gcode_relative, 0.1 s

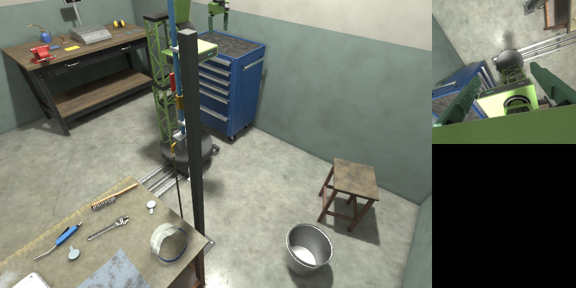R 394 -32 1338, 0 0 -100, -9 -100 0, 104. Base. Camera 1303 -1135 1744, -48 58 -66, 76 65 1

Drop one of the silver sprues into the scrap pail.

G91 G1 X0.0 Y0.0 Z-6.3
